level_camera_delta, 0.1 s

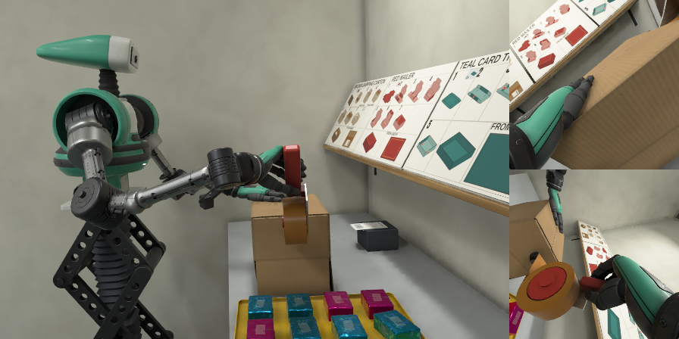R 79 170 921, 77 56 31, 1 -49 87, 16, tips 17 32 124, 21 63 125, 5 63 125, -12 59 121, -28 59 109. L 35 338 1299, 44 90 -7, -89 44 14, 31, tips 55 -104 74, 27 -145 95, 4 -155 100, -18 -146 96, -40 -123 85. Base. Camera 503, -1 14 99, 100 6 0

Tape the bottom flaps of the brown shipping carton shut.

R500500502500499500485t501530487i499483494m500491496r500498499 L499509502501500502499t502501501i500504504m501503503r501502503l500502502 B500500500
